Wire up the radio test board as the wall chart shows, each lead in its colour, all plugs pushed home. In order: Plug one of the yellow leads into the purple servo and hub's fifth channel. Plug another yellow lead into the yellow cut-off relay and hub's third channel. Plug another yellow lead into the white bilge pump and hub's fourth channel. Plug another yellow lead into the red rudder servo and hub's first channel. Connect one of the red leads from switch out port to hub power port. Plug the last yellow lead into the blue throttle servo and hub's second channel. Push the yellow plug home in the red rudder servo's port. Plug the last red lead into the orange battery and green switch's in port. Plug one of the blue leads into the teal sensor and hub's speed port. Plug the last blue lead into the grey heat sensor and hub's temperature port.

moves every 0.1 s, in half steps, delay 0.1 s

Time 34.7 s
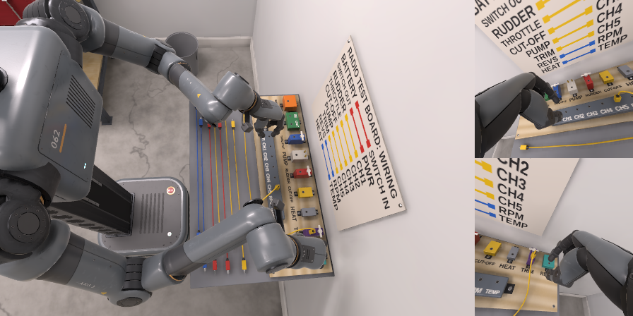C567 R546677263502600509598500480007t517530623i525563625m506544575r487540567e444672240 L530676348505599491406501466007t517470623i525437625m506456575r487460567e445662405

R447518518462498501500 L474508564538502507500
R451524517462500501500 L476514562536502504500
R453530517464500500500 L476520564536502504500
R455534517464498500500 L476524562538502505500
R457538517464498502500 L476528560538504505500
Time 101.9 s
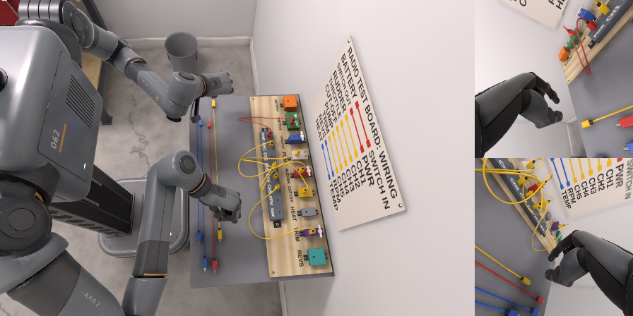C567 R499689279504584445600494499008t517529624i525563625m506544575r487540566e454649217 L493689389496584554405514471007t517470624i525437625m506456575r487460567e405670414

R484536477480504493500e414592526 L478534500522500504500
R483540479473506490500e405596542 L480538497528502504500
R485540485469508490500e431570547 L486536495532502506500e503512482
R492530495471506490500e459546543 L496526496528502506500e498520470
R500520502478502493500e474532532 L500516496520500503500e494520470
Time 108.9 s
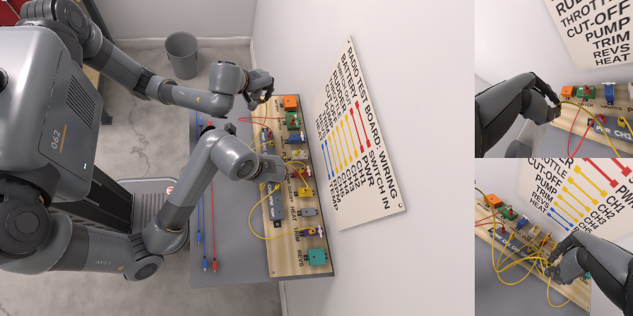C567 R527674310489599507598510515000t516536623i524557624m506545563r486543556e449673255 L529672372519598500432513428000t515462623i524442625m506455564r486457556e432676386

R540514565534492508500t506524490e526484502 L565504464469488482500i498525487e532484498
R538522565534494508500e520488501 L563512464469486484500e528488496
R536534561533494510500e516488497 L560520466469486484500e524488502
R534546554535494510500e508494501 L558528466469486482500e516492501
R527562540536494508500e496502498 L552542470469486482500e508494507
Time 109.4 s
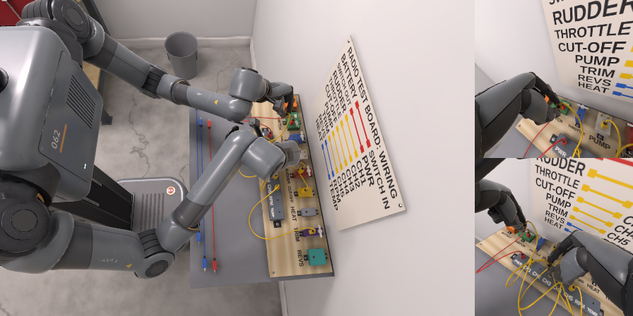C567 R537680330477590537596513525000t515537623i524557624m506545563r486543556e457668257 L549676361536590474444499417000t515463623i524443625m506455564r486457556e442672385

R518572525534494508500e491506485 L544552471469486484500e498500502
R510568507528494508500e487506483 L529552482473488486500e486508495
R504556494522496505500e483510489 L515546489479492489500e478514493
R501536492514500503500t505524490i498476488 L504532496489496491500e484508503
R496520494 L500518500496498496500t508477491i498522490e493502512
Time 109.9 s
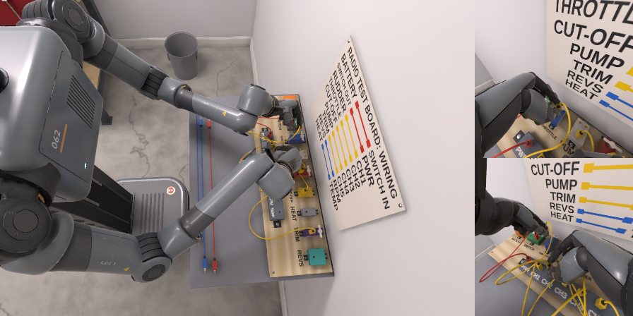C567 R540694333470578555594513532000t515537623i524557624m506545563r486543556e455669255 L557687356548578461451487414000t515463623i524443625m506455564r486457556e440673384

R498508498t505521492i498479490 L498508502t508485495i499515494m500500499e499498510
Rt506513496i499486495 Lt507488496i499512496
R500502500t506510497i499490496 Li499512495
Ri499489496
Lt504487496i499513495
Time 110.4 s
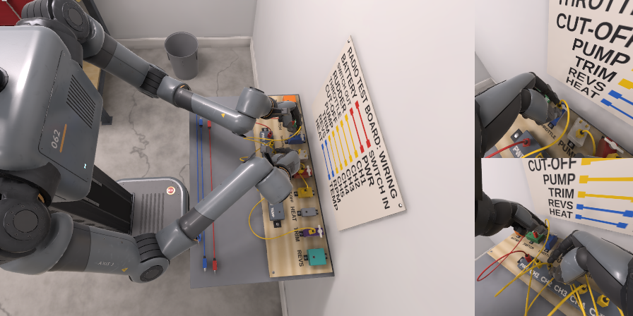C567 R539696333470577556594513532000t513537623i524556625m506545563r486543556e454670254 L557688356549578460451487414000t518463624i525441625m506455563r486457556e440673386

Rt505511497
hold
hold
R500502500493500508500 L498504500
R500506500485500515500 L498508500500500502500
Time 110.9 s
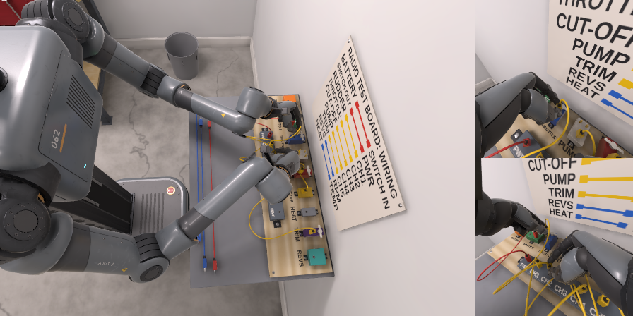C567 R539696333469578555594515532000t513536623i524556625m506545563r486543556e454669255 L556689356549578460451487414000t518463624i525441625m506455563r486457556e439673386

R500506502483500517500 L498510500502500502500
R500506502483500517500 L500508502
R502504504485500517500 L500506500t503487496m500500501
R502504504487500515500 L500504500502500502500
R502502502491500509500
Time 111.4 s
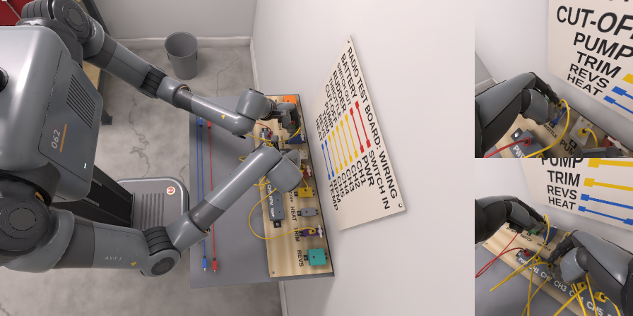C567 R539698333456579543590534528000t513536623i524556625m506545563r486543556e462664258 L556691356548579461451488414000t518463624i525441625m506455563r486457556e439673385

Lt500487496
hold
L498500498
hold
L500500500
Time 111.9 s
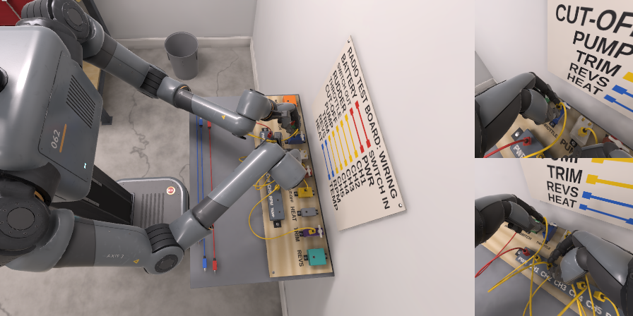C567 R539698333455579542589536528000t513536623i524556625m506545563r486543556e463663259 L556691356548579462451488414000t514463623i525442625m506455564r486457556e439673385

hold
hold
hold
R502498502508500497500 L502498498494500502500
R504496504517498493500 L502498498488500505500
R502498502517498493500 L502498498488500505500
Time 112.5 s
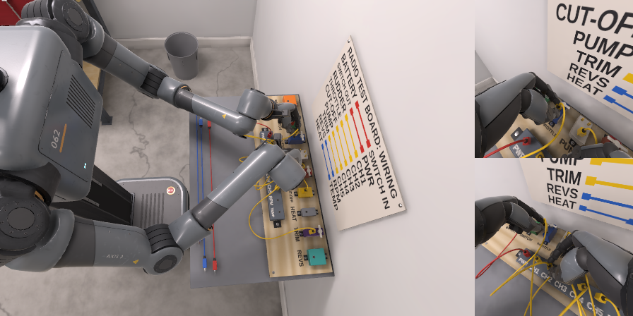C567 R540698334457578546590532530000t513536623i524556625m506545563r486543556e461664258 L557691355546578458451483414000t514462623i524442625m506455564r486457556e440673385

R502500498512500495500 L502500500490500505500
hold
hold
R498498502502500500500
hold
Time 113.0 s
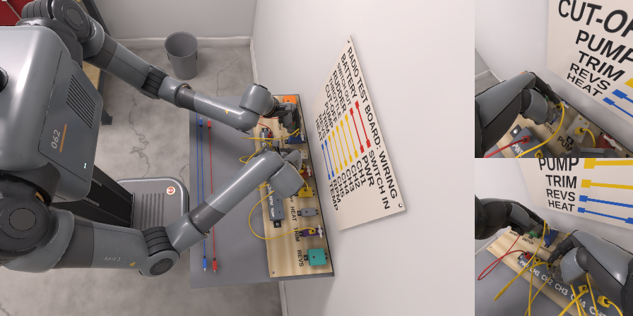C567 R540698334459576551591528532000t513536623i524556625m506545563r486543556e460666258 L557691355545577455452478415000t514462623i524442625m506455564r486457556e440672384

R500500500
hold
hold
R498500500 L498500502498500504500
L498500500497500508500
R498502498500500502500 L500500500497500508500
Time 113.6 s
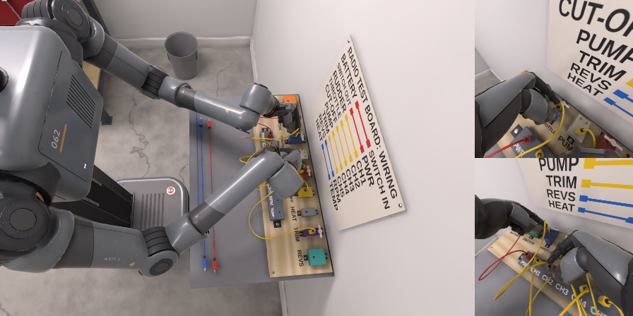C567 R540698334459575551591528532000t513536623i524556625m506545563r486543556e459666258 L556691355542578454452476415000t514462623i524442625m506455564r486457556e441672384

L502500500498500506500
R500506500 L502506500498500504500
R500510504498500502500 L502510502
R502512506 L504512502498500502500
R502514506498500502500t505513496i499487495 L504516502498500504500t504487496i499514495
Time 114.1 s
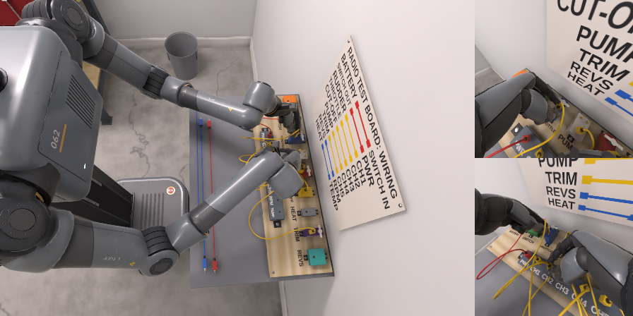C567 R540699334458575551590529532000t513536623i524556625m506545563r486543556e460666258 L557692355540578453453473416000t514463623i524442625m506455564r486457556e442672384

R504518504498500504500t505516495i499485493e508496499 L506518502498500504500t504484494i499517493
R504520502498500504500t505518494i499482492e510494495 L506520502t504481493i498519492
R504522500t505521493i499480491e506496496 L506522502498500504500t505479492i498521491
R502524500t505523491i498478490 L506524500t505477490i498523489
R500526498t505526490i498476488 L504522498t507474489i498525488e499500510
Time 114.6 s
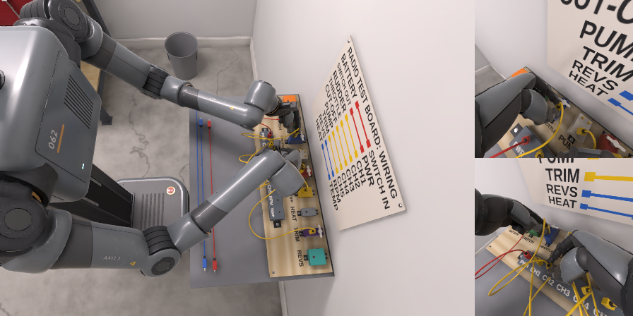C567 R540700335457575550590530532000t514535623i524555624m506545563r486543556e462664258 L557693356539578451454471416000t513463623i524444625m506455564r486457556e443671383

L500524498i498524488e499500516
R502528496 L502524500
R504528498t506526489 L506524502
R506522502 L508524503
R508512507498500502500 L510524503
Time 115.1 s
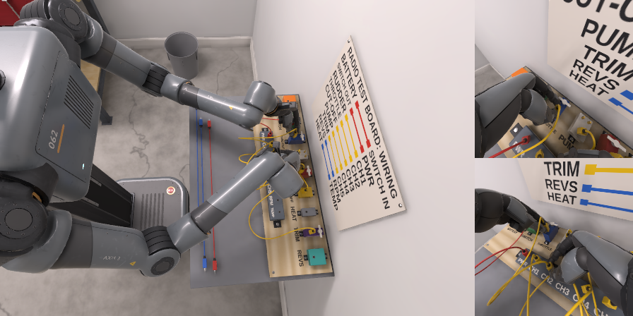C567 R540702334457575550590531532000t510536623i524553624m506545563r486543556e462664258 L557694356539578451453471417000t510462623i524446624m506455564r486457556e443671386

R506514506 L510524501
R504514506 L508520499
R502514502 L504518500
hold
L502518502
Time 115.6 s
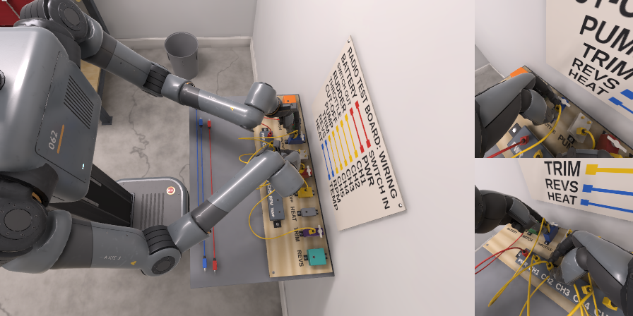C567 R540702335457575549590531531000t510536622i524553624m506545563r486543556e462664258 L558694356539578451453470417000t510462623i524446624m506455564r486457556e443671385

hold
hold
R498508498502500498500 L498508498504500500500
R494502494504500494500t509526490r500500501 L494502496506500496500r500500501
R494502494t509518494i499486493m500500503r500499503 L494500496t509483494i499515493m500501502r500501503
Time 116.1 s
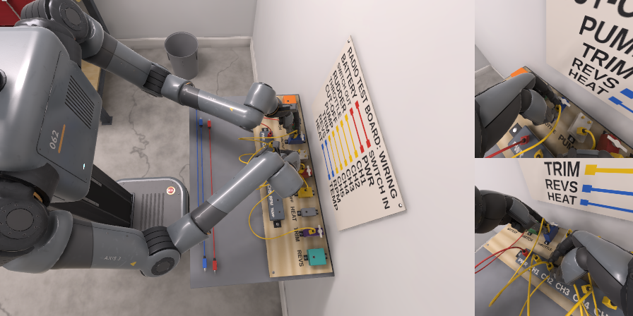C567 R540702334458575551590529532000t509536622i524553624m506545563r486543556e460665257 L557694356540578453453473416000t510462623i524445624m506455564r486457556e443671385

Rt507503499i500500499m500500506r500497506 Lt507498499i500501498m500500506r500501505
Rt505493501i501510501m500498509r500500507 Lt505508501i501492501m500501510r500502509
Rt505492501i501511501m500499508r500498507 Lt505510501i501491501m500500509r500502507
Rt506492501i501510501m500500506r500499505 Lt505510501i501492501m500500506r500501505
Rt503496501i500504501 Lt502505500i500496500m500500504
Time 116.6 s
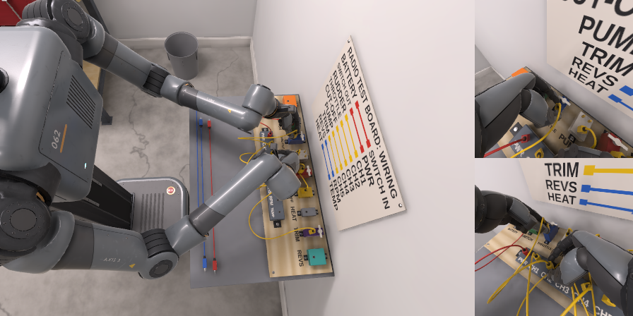C567 R539702334458575551590529532009t516529623i525565625m506543574r487540566e459666256 L557694355540579453453474416009t516471624i525435625m506456575r487460566e442672385

Lt501501500i500500499
Ri500499500 Li500501500
Rt500501500 L500502500i500501500m500499500
L502502500
Lm500499499
Lm500500499
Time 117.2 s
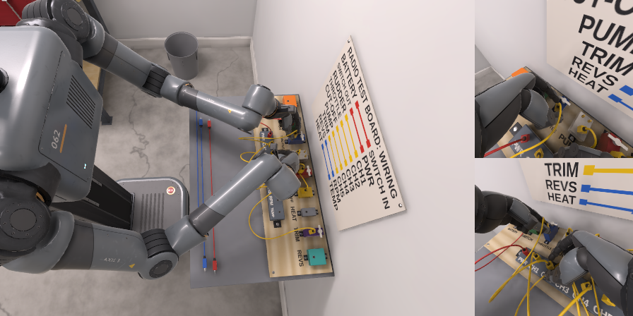C567 R539702334458575551590529532010t517528624i525565625m506544575r487540567e459666256 L557694355540578453453474416011t517472624i525435625m506456576r487460567e442672385

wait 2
R496490500505500492500i500499500
R496480500507500484500 Lm500500499
R494476500507502480500
R494476502507502480500
R496486502505500488500
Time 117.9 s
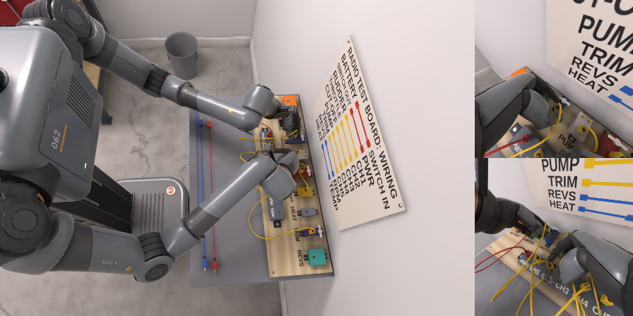C567 R539698334467577554593517532009t517528624i525564625m506544575r487540567e455669253 L557694355540578453453474416010t517472624i525435625m506456575r487460567e442672385

hold
R502500500
Rt500504500i500496500
Rt500506500i500494500
Ri499494500
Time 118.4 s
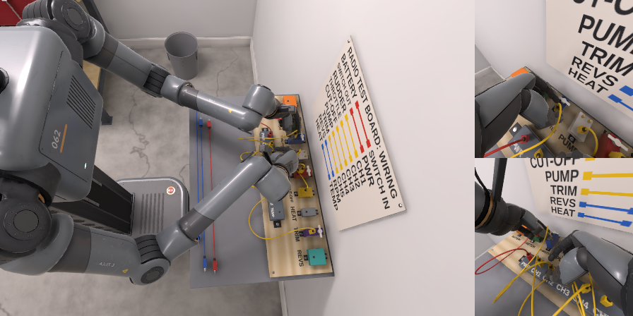C567 R539697334470578555594513532006t517530624i525562625m506544575r487540567e454669253 L557695355540579453453474416010t517472624i525435625m506456575r487460567e442672385

Rt500505500i500495500
Rt500505498i500494498m500500499 Lm500501501
Rt501514496i499486495m500500497r500501498
Rt500501500i500501500m500500501r500501500
R502502498t500502499i500497499m500500501
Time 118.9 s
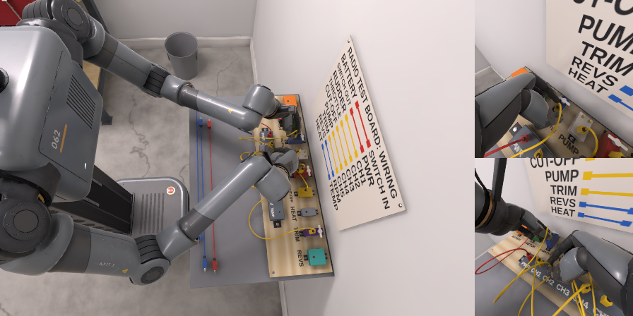C567 R539697334470578555594513532000t517537623i524554624m506544573r487541566e454669253 L557695355540579453453474416010t517472624i525435625m506457575r487460567e442672385

R504504498t501509497i499490496m500500498r500500498 Lm500499500
R504506498t501513496i499486495
R504510498i499488495m500500497r500500497
R502518498t501512496m500500497r500500497
R502522500t501510497i499491497m500500497r500500497
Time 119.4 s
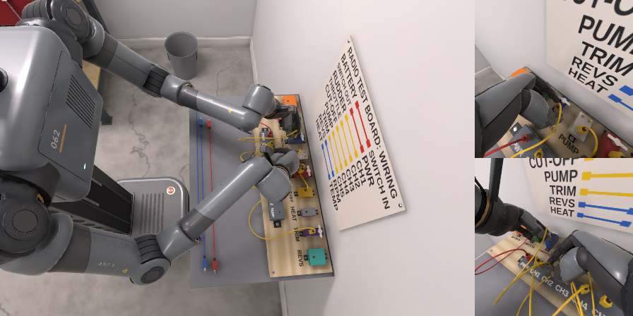C567 R539697334470577556594513533000t517537623i524553624m506544572r487541563e455669253 L557694355540578453453474416010t517472624i525435625m506456575r487460567e442672385

R502524500t501507498i500494498m500500497r500500497
R504524502t501506498i500495498m500500497r500500497
R502522502t500505499i500496499m500500497r500501498 L504504500
R496520500t499503499i500497499
R496518496m500500501r500500501
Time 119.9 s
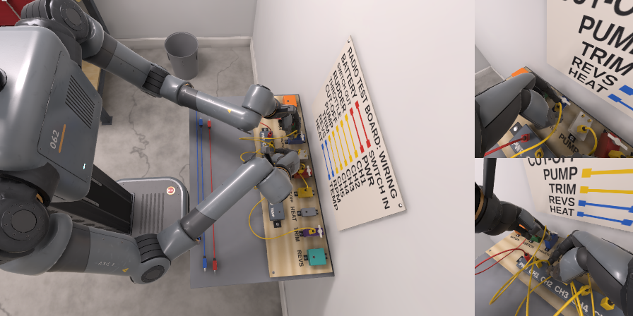C567 R540699334470577556594513533000t519537623i524554625m506544566r487541559e455669254 L557694355540578453453474416010t517472624i525435625m506456575r487460567e442672385

R498518494t498502500i500497499m500500502r500500502 Lm500500499
Ri500497499m500500503r500499503
R502516498
Rm500500502r500500502
Rm500500502
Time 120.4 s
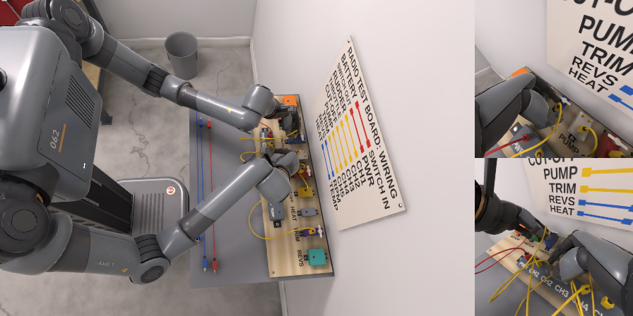C567 R540699334470577556594513533000t519536624i524555625m506544569r487541561e455669254 L557694355540578453453474416010t517472624i525435625m506456575r487460567e442672385

Ri500498499m500500502r500500502
Rt498501499m500500502
hold
R498508498t497501500m500500501r500500501
R496502498t498503500i500497499m500500501
R496502498t498500500i500500499m500500501r500500501 Lm500500501
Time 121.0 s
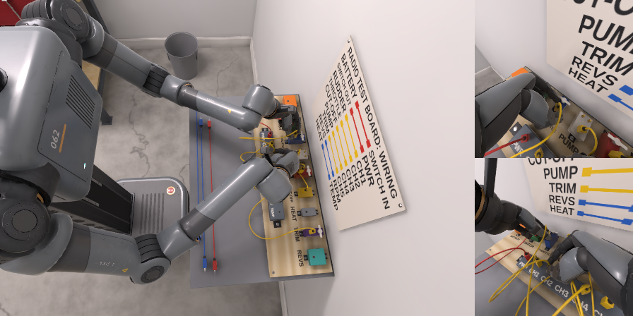C567 R540699334470577556594513533000t519536624i524555625m506544572r487541564e455669254 L557695355540578453453474416010t517472624i525435625m506456574r487460567e442672385

Rt498495500i500505500m500500502r500500502
Rt498492500i501508500m500500502
R500502500t499492500i501508500m500500502
Rt500496500i501506500
Ri500502500
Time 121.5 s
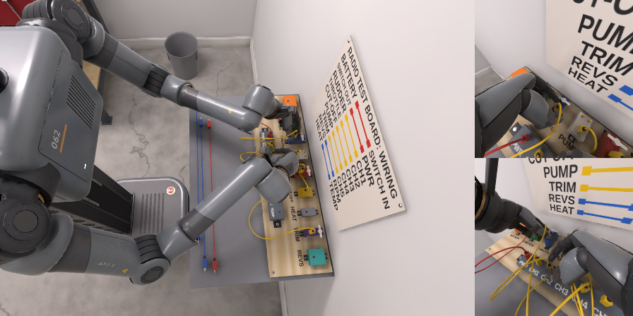C567 R539699334470578555594513532009t517528624i525565625m506544575r487541566e454669253 L557695355540579453453474416010t517472624i525435625m506456575r487460567e442672385

hold
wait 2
R500504500t500502500i500499500
R500508498t500509498i499493498m500500498r500500499
R500510498t500503500i500499500m500501500r500499501 Lm500500499
R502510498t501508498i500493498m500500498r500500499
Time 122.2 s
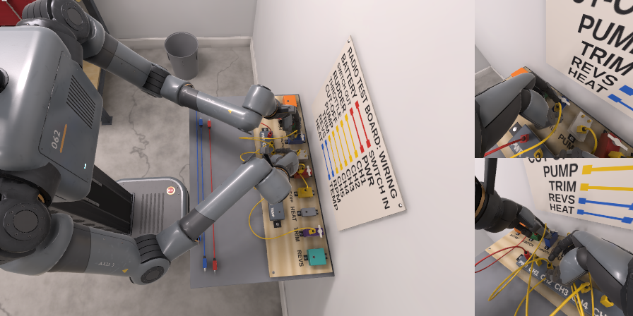C567 R539700333470578555594513532003t517533623i525561624m506544574r487541566e454670253 L557695355540578453453474416010t517472624i525435625m506456575r487460567e442672385

Rt500496501i500502501m500500501r500500501
R500504500
Rt499500500i500499500
Rt501513496i499488496m500500498r500500498 Lm500500501
Rt502523492i498479491m500500497r500500497
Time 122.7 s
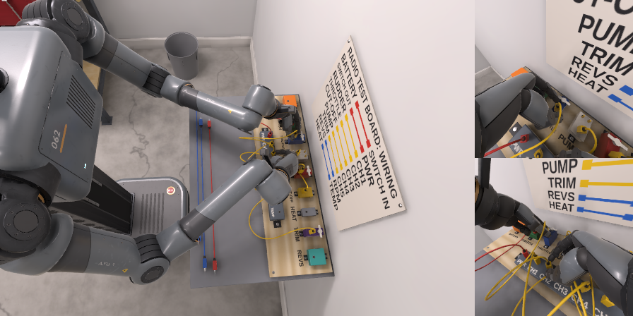C567 R539701333470578555594513532005t517531623i525562625m506544575r487541567e454670253 L557695355540578453453474416010t517472624i525435625m506456574r487460567e442672385

Rt500498501i500501501m500500501r500500501
Rt501507498i499493498m500499500r500499500
Rt503516494i499484493m500500497r500500498
R500500500t503523491i498477489m500500497
R500496500m500500497r500500497
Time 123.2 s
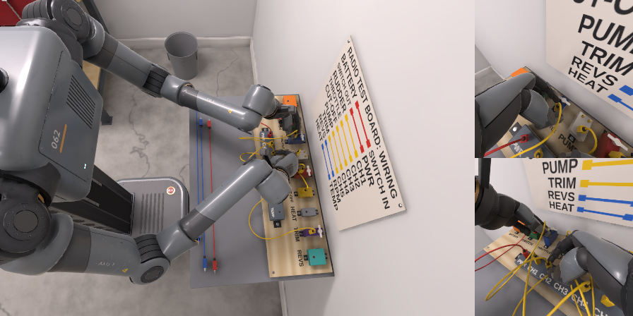C567 R539701333470578555594513532000t516537622i525558624m506544571r487540564e454670253 L557695355540578453453474416010t517472624i525435625m506456575r487460567e442672385

R500494498i498479490m500500497r500500497
R500492498m500500497
R500488498i498479490m500500497r500500497
R500482498t506522491m500500497
R502474498m500500497r500501497
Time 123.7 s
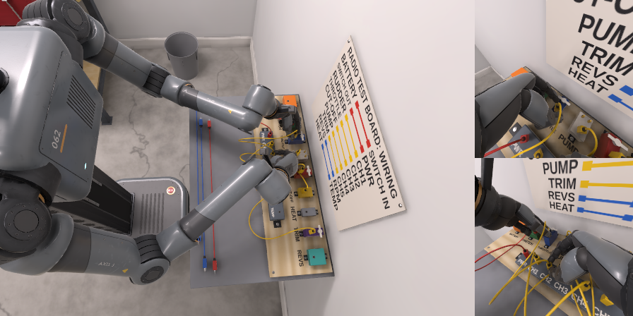C567 R539700333469578555594514532000t513538622i524557624m506544567r487540560e454670253 L557695355540579453453473416010t517472624i525435625m506456575r487460567e442672385

R502464498
R498468500i498479490m500501498
R499474508r500501499
R501482512500500500500 Lm500499500
R501494514
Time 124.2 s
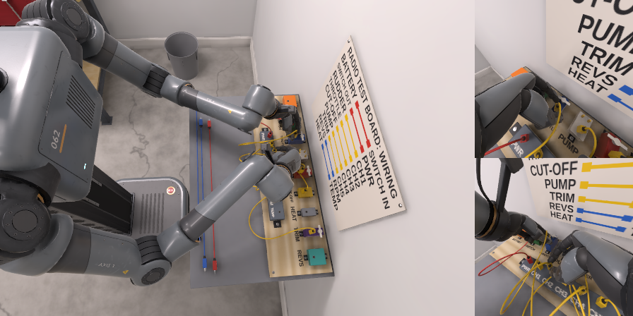C567 R540692334470578556594513532000t511538622i524556623m506545564r487542557e456668253 L557695355540578453453474416010t517472624i525435625m506456575r487460567e442672385

R501504510
R500514502
R500518494
R500516494
R500508496 Lm500501500
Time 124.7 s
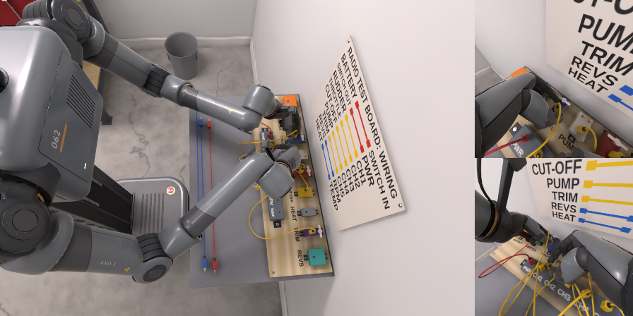C567 R540695335470578555594513532000t511538622i524556623m506545564r487542557e456669254 L557695355540579453453474416011t517472624i525435625m506456575r487460567e442672385

R500504498
hold
hold
hold
R492504503488494497500
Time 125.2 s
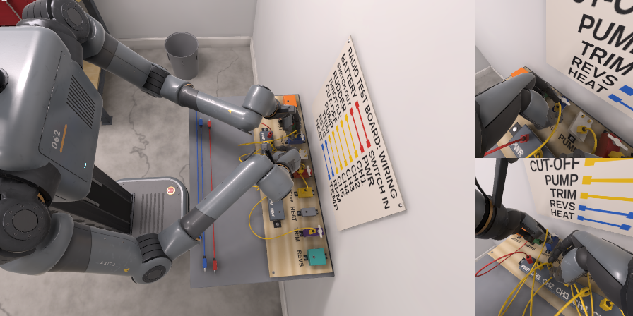C567 R540696334470578556594513532000t511538622i524556623m506545564r487542557e455669254 L557695355540578453453474416010t517472624i525435625m506456575r487460567e442672385

R483508507478490493500
R483512509473488490500
R488514505474488492500
R492512497484492495500
R493506489
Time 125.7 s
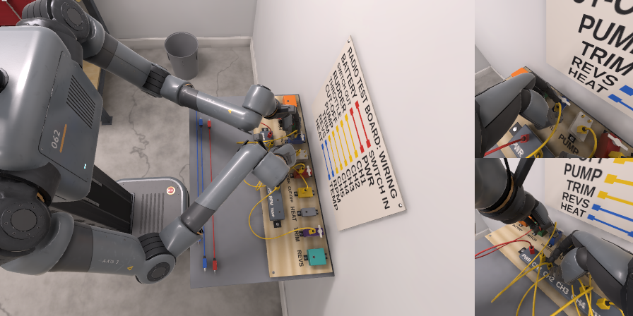C567 R537699335471588537591514539000t511538622i524556623m506545564r487542557e458667254 L557695355540578453453474416010t517472624i525435625m506456575r487460567e442672385

R491504483
R493504483
R493504485 Lm500499499
R495504488
R497502492
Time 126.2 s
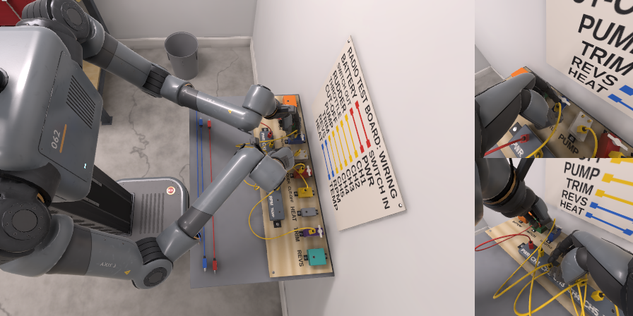C567 R535699332471589536591514539000t511538622i524556623m506545564r487542557e456668251 L557695355540578453453474416010t517472624i525435625m506456574r487460567e442672385

R500502496500502504500
R508500501505506512500 Lm500500501
R518498505513512521500
R524500508518514525500
R520502507518514525500
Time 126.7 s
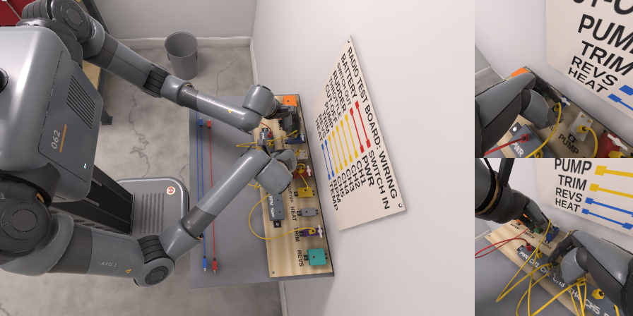C567 R537698332465583543591521534000t511538622i524556623m506545563r487542557e457667253 L557695355540578453453474416010t517472624i525435625m506456575r487460567e442672385

R514502505511510515500 Lm500501501
hold
R502498502500500500500
hold
R500500500
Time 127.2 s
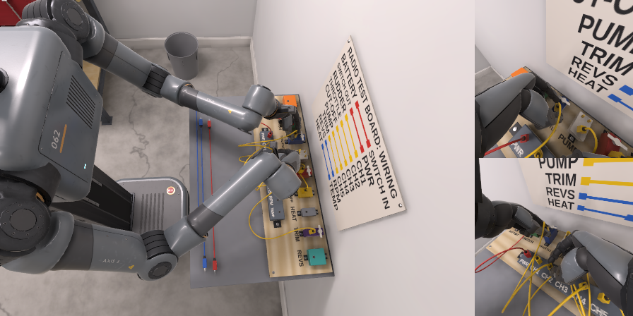C567 R539698333460576551591527531000t511538622i524556623m506545563r487542557e459666256 L557695355540578453453474416010t517472624i525435625m506457576r487460567e442672385

Lm500500499
hold
Lm500499499
hold
R502500502494500504500
R504502504489500507500
R504504506489500507500 Lm500500501
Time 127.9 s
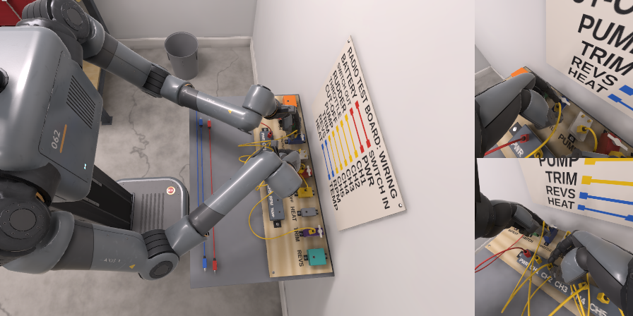C567 R539699333458577548590531530000t511538622i524556623m506545563r487542557e461665257 L557695355540579453453474416010t517472624i525435625m506456574r487460567e442672385

R502510504492500505500
R502512504494500504500
R502516504496500504500
R504518506498500504500
R504520506
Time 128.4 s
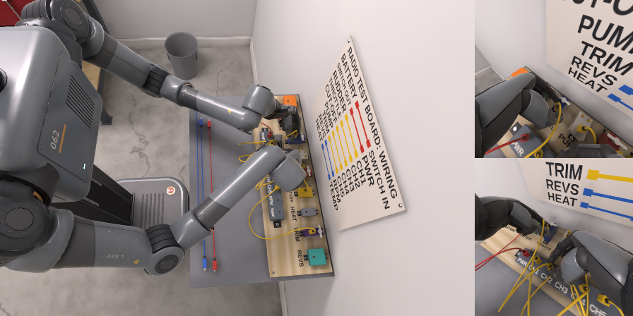C567 R540700334455578544589536529000t511538622i524555623m506545563r487542557e464662259 L557694355540578453453474416010t517472624i525435625m506456575r487460567e442672385

R502522504
R498522504498500502500
R496524502
R496524500
R496526500
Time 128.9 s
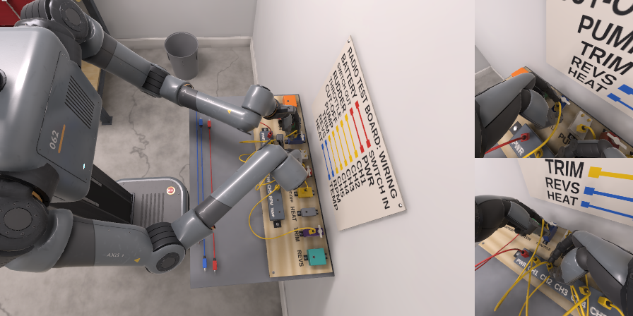C567 R541701334455578544589536528000t511537622i524554623m506545563r487542557e464662260 L557694355540578453453474416010t517472624i525435625m506456575r487460567e442672385

R498526502
R500524504
R501514508
hold
R497512508
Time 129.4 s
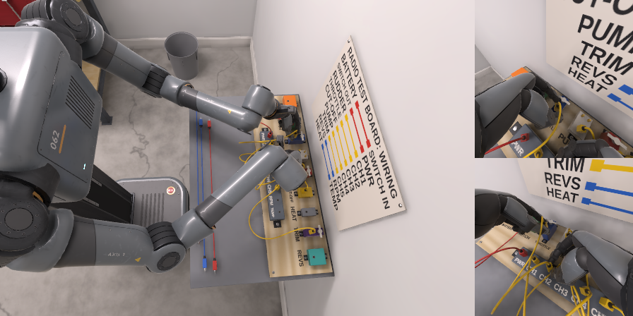C567 R541703334454578543589536528000t509537622i524553622m506545563r487542557e464662260 L557694355540578453453474416010t517472624i525435625m506456575r487460567e442672385

R498512506
R498512504
L502502502
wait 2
R496508502
R496504500
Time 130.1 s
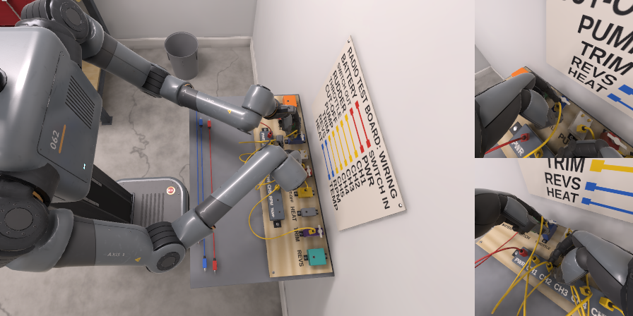C567 R541703334454578543589536528000t509537622i524553622m506545563r487542557e464662260 L557694355540578453453474416010t517472624i525435625m506456575r487460567e442672385

R496500500
R496498500r500501500
R496498500t509516495i499489495m500500502r500500502
Rt506502499i500501500m500499507r500498506
Rt508492502i501510502m500499507r500499506
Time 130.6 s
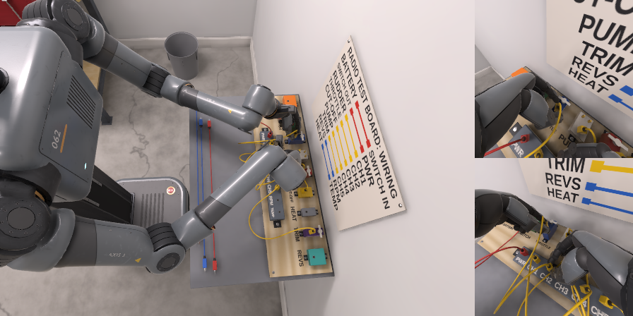C567 R540702334454578543589537528000t509537622i524554623m506544565r487542558e464663259 L557695355540579453453474416010t517472624i525435625m506456575r487460567e442672385

Rt508490502i501511502m500500506r500499506 Lm500500499
Rt506491502i501509502m500500506r500499505
Rt502496501i500503501m500500504
Rt500499500
R500498500502500498500
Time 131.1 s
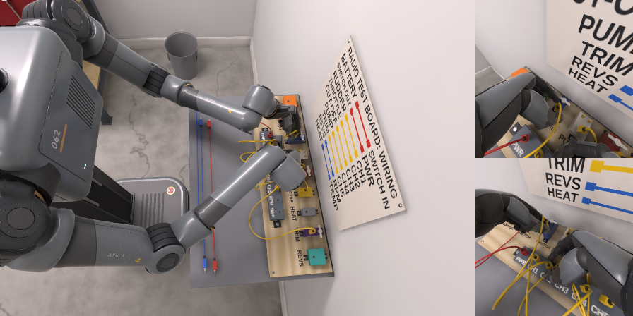C567 R540702334454578543589537528011t518527624i525566625m506543574r487540566e464663259 L557695355540578453453474416010t517472624i525435625m506456574r487460567e442672385

R498492498509500489500 Lm500501501
R496486496517500479500
R494480494522500473500
R495478492520500473500
R496484496511500483500
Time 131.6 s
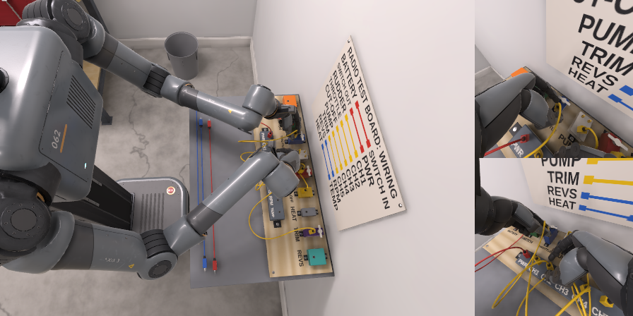C567 R540699334466578553593519532011t517527624i525565625m506544575r487540567e455669254 L557695355540578453453474416010t517472624i525435625m506457575r487460567e442672385

Lm500499500
hold
R500500500
hold
hold
